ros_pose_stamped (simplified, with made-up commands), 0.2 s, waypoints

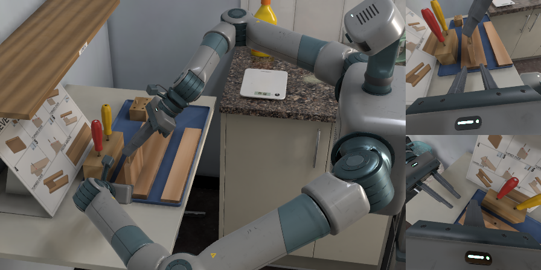R 699 -24 154, 63 32 -71, 46 -89 0, 0. L 695 60 84, 3 -82 -57, -100 -4 0, 40. Base. Camera 201 1258 1136, 17 -81 -56, -98 -21 0
right_pose: {position: {x: 0.6992, y: -0.0242, z: 0.1542}, orientation: {x: -0.898, y: -0.217, z: -0.371, w: 0.090}}
right_gripper: {position: 0.0000}
left_pose: {position: {x: 0.6949, y: 0.0596, z: 0.0841}, orientation: {x: 0.641, y: -0.613, z: 0.333, w: 0.320}}
left_gripper: {position: 0.0396}
base: {forward: 0.0000, left: 0.0000, turn_left: 0.000}

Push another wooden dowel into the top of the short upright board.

right_pose: {position: {x: 0.6993, y: -0.0246, z: 0.1285}, orientation: {x: -0.897, y: -0.214, z: -0.375, w: 0.097}}
right_gripper: {position: 0.0001}
left_pose: {position: {x: 0.6946, y: 0.0592, z: 0.0844}, orientation: {x: 0.641, y: -0.613, z: 0.333, w: 0.320}}
base: {forward: 0.0000, left: -0.0005, turn_left: 0.000}
